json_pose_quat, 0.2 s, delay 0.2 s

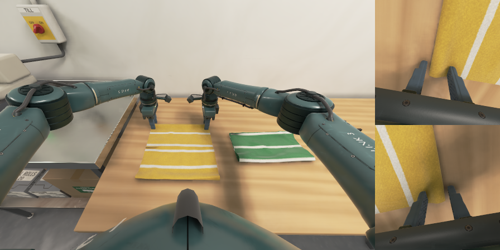R 592 -93 834, -2 1 -100, 100 -1 -2, 36. L 595 170 835, -3 0 -100, -100 0 3, 36. Base. Head 0 43. Camera 112 0 1279, 73 0 -68, 0 -100 0
{"right": {"position": [0.592, -0.093, 0.834], "rotation": [0.008, -0.710, -0.704, 0.003], "gripper": 0.036}, "left": {"position": [0.595, 0.170, 0.835], "rotation": [0.011, 0.706, -0.708, -0.010], "gripper": 0.036}, "base": [0.000, 0.000, 0.000], "head": [0.001, 0.752]}

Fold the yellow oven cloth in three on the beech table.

{"right": {"position": [0.592, -0.093, 0.831]}, "left": {"position": [0.595, 0.170, 0.829]}}
